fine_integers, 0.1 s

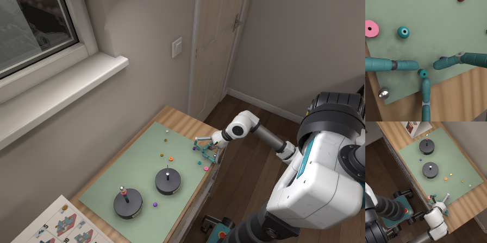R 389 -184 864, 47 21 -86, 75 -60 26, 27, tips 0 -20 167, 17 10 167, -17 10 167. Camera 155 366 1763, 35 -56 -75, -82 -57 4
38896,-18437,86387,26635,13857,8287,2729,0,-2011,16720,1737,991,16746,-1739,992,16747

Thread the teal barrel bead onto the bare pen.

38917,-18389,86066,26626,13855,8287,2765,0,-1980,16735,1762,998,16758,-1763,997,16758
